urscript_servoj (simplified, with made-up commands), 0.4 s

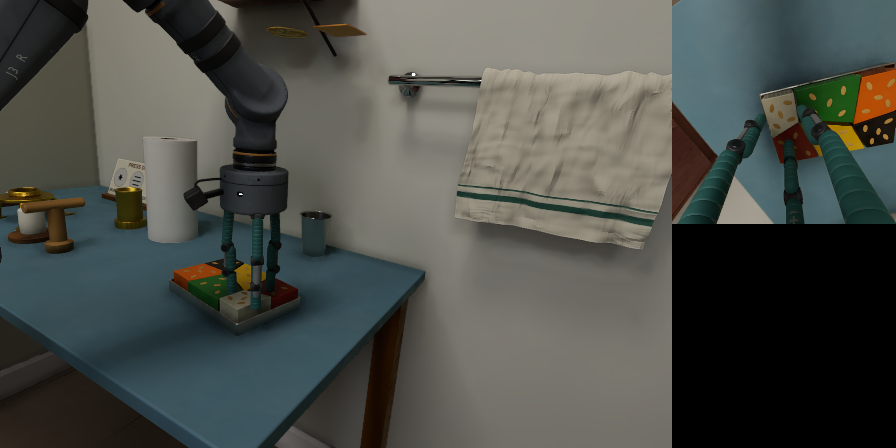R joints 16 3 23 109 -14 56 -53, 539 -153 52, 1 0 -100, -32 95 0, 56. Torso joints 609. Camera 113 -524 324, 85 46 -26, 49 -87 8
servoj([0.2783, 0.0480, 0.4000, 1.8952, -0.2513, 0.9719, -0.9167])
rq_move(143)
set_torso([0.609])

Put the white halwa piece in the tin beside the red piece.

servoj([0.2771, 0.0483, 0.4035, 1.8985, -0.2498, 0.9634, -0.9129])
rq_move(112)
